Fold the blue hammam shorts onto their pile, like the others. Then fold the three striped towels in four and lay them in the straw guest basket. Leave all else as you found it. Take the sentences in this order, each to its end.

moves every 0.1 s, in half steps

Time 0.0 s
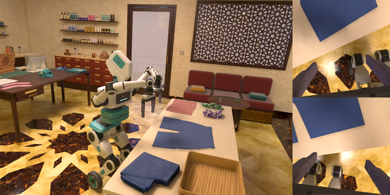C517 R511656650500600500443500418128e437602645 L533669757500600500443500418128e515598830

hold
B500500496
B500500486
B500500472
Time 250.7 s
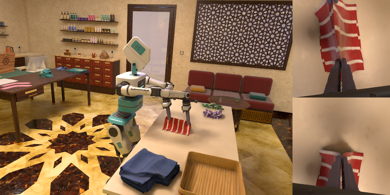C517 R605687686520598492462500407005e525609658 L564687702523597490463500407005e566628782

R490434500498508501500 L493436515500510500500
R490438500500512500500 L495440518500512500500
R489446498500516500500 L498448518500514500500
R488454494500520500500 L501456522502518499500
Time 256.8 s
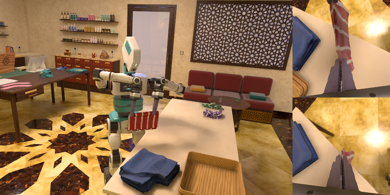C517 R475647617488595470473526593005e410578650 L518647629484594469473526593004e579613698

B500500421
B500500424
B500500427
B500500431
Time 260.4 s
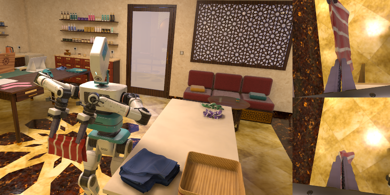C517 R369647522473595482528526592005e332578586 L411647510469594483528526592004e500613534

B565500500
B562500500
B559500499
B555500499
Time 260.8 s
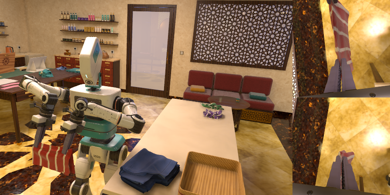C517 R360647496473595482528526592005e324578560 L403647483469594483528526592004e491613507

B550500500
B544500500
B539500500
B533500500
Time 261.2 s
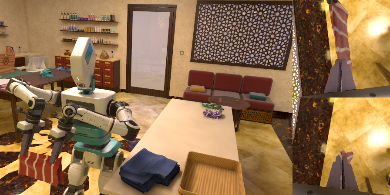C517 R354647477473595482528526592005e318578541 L396647464469594483529526592004e485613488

B527500500
B521500500
B514500500
B507500500
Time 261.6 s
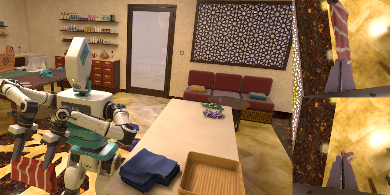C517 R351647468473595482528526592005e315578532 L394647455469594483529526592004e482613479

B502500501
B500500506
B500500513
B500500520
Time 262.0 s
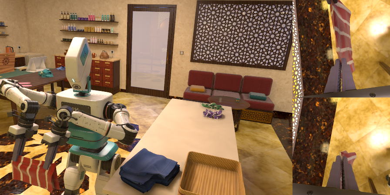C517 R353647467474595481526526593005e315578529 L396647454470594482527526593004e484613480

B500500526
R500500500 B500500533
L504500499500498500500 B500500539
R502500499 L504500499 B500500545
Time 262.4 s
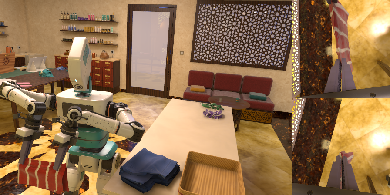C517 R365647462475595479517526595005e321578521 L409647454472594479517526595004e494613488

B500500551
B500500557
L503500500 B500500561
B500500565
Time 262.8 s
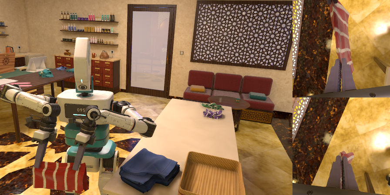C517 R387647456479595475501526597005e334578507 L431647455475594475501526597004e509613503

R500500500500498500500 L503500500 B500500570
B500500574
B500500576
B500500579
